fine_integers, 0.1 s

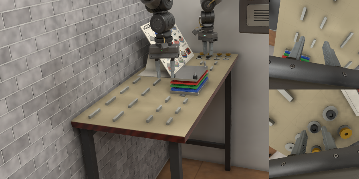R 543 -482 38, 0 0 -100, 94 -34 0, 35. L 400 235 142, 0 0 -100, 94 35 0, 44. Base. Camera -280 1343 569, 57 -75 -35, -81 -58 -9
54323,-48172,3839,25718,18021,3,3511,40044,23456,14190,17930,25791,-33,4363,0,0,0

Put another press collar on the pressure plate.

54343,-48110,2913,25715,18018,5,3511,40041,23455,14189,17930,25791,-33,4363,0,0,1
